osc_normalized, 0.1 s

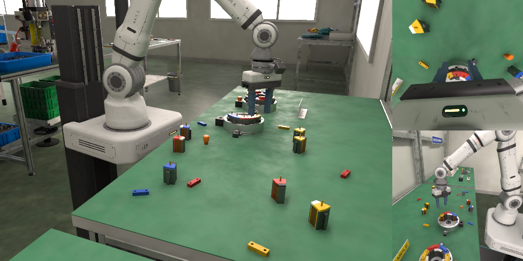R 486 135 91, -1 0 -100, -53 -85 0, 47. Base. Camera 848 -796 389, -50 79 -35, 84 54 1

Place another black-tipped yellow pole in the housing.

[0.169, -0.042, -0.018, -0.004, -0.001, 0.017, 0.14, 0.000, 0.000, 0.000]
